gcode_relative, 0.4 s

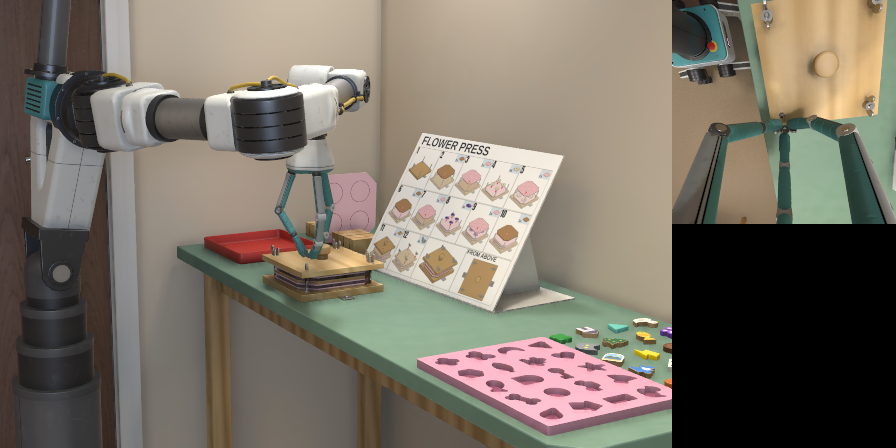R 395 -285 91, 0 0 -100, 79 -61 0, 10, tips 0 -10 199, 10 6 199, -11 7 200. Base. Camera -489 -1997 518, 47 86 -19, 88 -48 0

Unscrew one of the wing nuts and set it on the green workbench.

G91 G1 X19.0 Y-89.2 Z-0.8 A0.0 B-0.4 C-27.6 S0.0
